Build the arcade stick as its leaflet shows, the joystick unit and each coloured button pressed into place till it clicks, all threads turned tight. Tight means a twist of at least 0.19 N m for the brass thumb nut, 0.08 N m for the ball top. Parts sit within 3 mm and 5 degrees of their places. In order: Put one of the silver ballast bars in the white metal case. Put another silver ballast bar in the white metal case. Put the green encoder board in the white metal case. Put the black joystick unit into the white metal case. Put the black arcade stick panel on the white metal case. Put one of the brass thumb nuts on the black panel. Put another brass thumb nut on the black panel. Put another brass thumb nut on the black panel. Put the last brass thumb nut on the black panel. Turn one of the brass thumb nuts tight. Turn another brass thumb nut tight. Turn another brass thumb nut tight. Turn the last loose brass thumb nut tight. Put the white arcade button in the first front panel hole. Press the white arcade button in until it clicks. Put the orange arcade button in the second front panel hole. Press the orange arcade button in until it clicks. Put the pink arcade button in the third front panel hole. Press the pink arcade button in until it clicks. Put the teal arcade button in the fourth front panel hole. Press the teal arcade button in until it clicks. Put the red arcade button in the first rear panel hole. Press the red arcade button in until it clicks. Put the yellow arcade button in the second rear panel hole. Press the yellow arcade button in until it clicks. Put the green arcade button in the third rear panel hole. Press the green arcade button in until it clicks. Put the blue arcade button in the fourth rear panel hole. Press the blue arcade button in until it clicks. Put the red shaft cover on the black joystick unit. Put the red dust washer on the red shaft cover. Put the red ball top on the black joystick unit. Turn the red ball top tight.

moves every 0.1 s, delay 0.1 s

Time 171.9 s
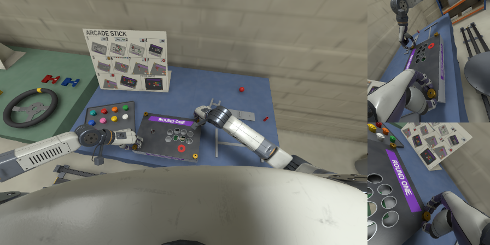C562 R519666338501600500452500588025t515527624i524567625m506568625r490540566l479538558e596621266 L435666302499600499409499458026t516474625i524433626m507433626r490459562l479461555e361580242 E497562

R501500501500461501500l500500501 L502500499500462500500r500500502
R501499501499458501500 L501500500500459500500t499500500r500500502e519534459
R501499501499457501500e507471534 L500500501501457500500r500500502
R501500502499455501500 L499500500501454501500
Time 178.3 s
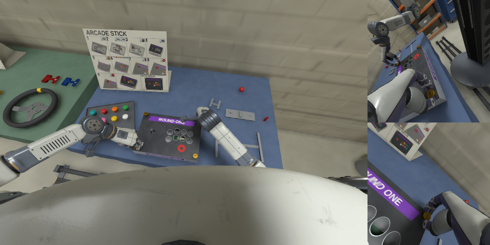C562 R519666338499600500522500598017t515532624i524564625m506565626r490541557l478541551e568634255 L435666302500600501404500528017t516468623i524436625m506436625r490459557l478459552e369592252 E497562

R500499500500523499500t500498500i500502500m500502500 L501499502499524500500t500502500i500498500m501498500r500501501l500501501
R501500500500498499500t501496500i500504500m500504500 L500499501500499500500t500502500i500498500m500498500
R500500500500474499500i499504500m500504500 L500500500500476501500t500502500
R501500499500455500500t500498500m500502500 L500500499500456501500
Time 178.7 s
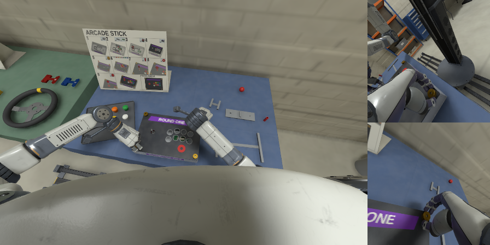C562 R519666338500600500541500591023t515529624i524567626m506568626r490540557l478540552e570633258 L435666302500600500411500547022t516470624i524433625m507433625r490460558l478460553e369593253 E497562

R501499500500447500500t500498500m500499500r500499502l501500502 L501500499500448500500
R501499500500446501500i500500499r500501505l501499504 L500500499500447500500
R500499500500449501500r500501505l500499503 L500500499500450500500
R500499501500453501500i500499500r500499504 L501500499501453499500m500499500e496494469
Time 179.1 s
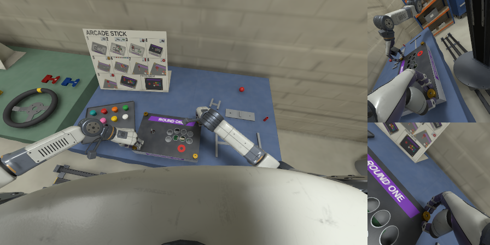C562 R519666339501600500473500596026t515527624i524568625m506568626r490540560l479539555e592624264 L434666302499600499402499479023t517471624i524433625m506433625r490460558l478460553e363585241 E497562

R500500501499455501500r500498503l500500502 L502500499501456499500e505511462
R501500500499456501500r500499503 L502500498501458500500e513524457
R501499501500454501500r500501503 L502500499501455500500
R501499501500453501500r500501501l501500502 L502500500501452500500
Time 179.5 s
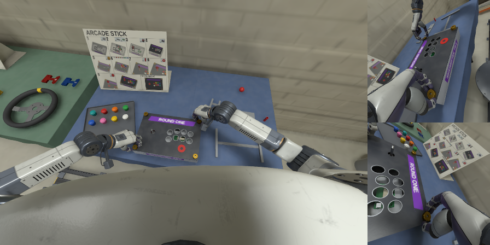C562 R519666338502600500421501562026t515526624i524568626m506568626r491539564l478539557e604611276 L435666301500600499432500427024t516471624i524433625m506432625r490460558l478460553e368593224 E497562

R501499502499451501500r500501501e498480532 L500500501500450501500
R501500502499449501500l500500502 L499500501500448501500
R499500501499447502500l500500501 L499500500500446501500
R499500501499444501500m500500499 L500500500500443501500
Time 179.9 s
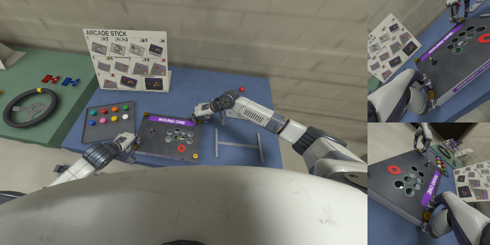C562 R520666339501600501400501498026t515526624i524568626m506568626r491540566l479539559e600604289 L436666302501600500495500400024t516472624i524433625m506432625r490460558l478460553e394615205 E497562

R499499501499449501500 L500500500499448501500
R499499502499458500500 L501500500499458501500e576528500
R499500501500473500500 L501501500499472501500e542515507
R499500501500487500500
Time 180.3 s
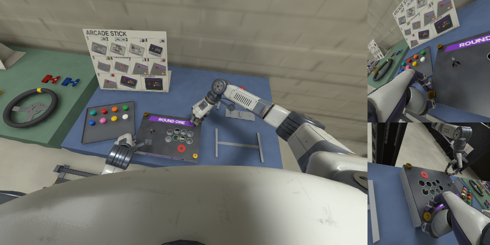C562 R519666339500600500422500437026t515526624i524567626m506568625r491540566l479539559e588602299 L435666301501600501556500417024t516472624i524433625m506432625r490460558l478460553e423628202 E497562

L500500499499496501500
R500499500
hold
hold
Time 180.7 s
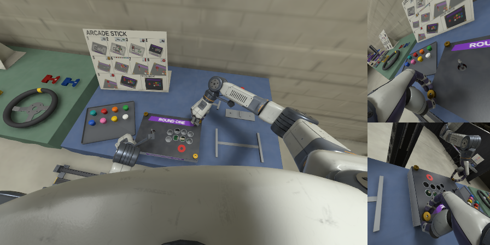C562 R519666339499600500426500432026t515526624i524567626m506568625r491540566l479539559e588602300 L436666301500600500562500422024t517472624i524433625m506432625r490460558l478460553e425628203 E497562

hold
L500501500
hold
L500501500
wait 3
R500501500t500505500i500494499m500495500 Lt498497501i500505500m500505500r500500508l501501507
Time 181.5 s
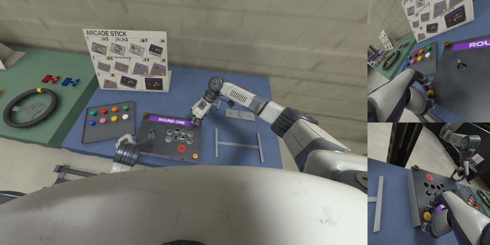C562 R519666339500600500426500433026t515526624i524567626m506568625r491540566l479539559e588602300 L436666301500600500562500421024t517472624i524433625m506432625r490460558l478460553e425628203 E497562

Rt500510500m500490500
Rt500507500i500494500 Lt499499500i500505500m500505500
Rt500499500i499500500m500500499 Lt500494498i499503499m500503499
Rt501511496i499495498m500496497r499500499l500500499 L500501500t502483494i498508497m499507496r500500498l500500499
